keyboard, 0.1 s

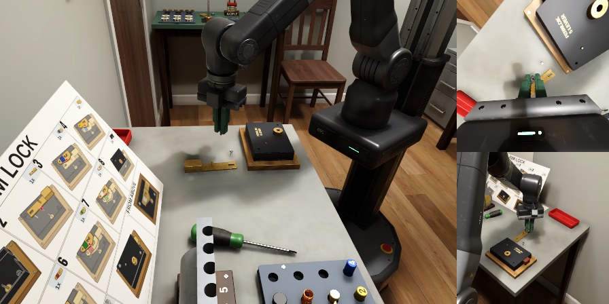R -5 405 673, 0 100 0, 88 0 -48, 8. Base. Camera 489, 2 58 81, 100 -3 0

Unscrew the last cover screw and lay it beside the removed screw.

> a2 f6 s1 e2 x3
